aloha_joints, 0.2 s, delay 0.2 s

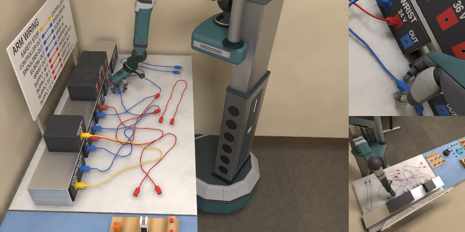R joints -42 69 103 -30 -15, 451 360 815, 14 -9 -99, 58 81 0, 18, tips 15 24 124, 15 69 126, 7 44 75. Torso joints 797. Base. Camera -539 1282 1814, 43 -62 -66, -82 -58 1
[-0.734, 1.200, 1.803, -0.529, -0.270, 0.18, 0.015, 0.024, 0.124, 0.015, 0.069, 0.126, 0.007, 0.044, 0.075, 0.797, 0.000, 0.000, 0.000]

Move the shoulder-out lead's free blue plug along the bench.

[-0.733, 1.201, 1.803, -0.528, -0.271, 0.09, 0.015, 0.029, 0.124, 0.015, 0.062, 0.125, 0.006, 0.044, 0.075, 0.797, 0.000, 0.000, 0.000]
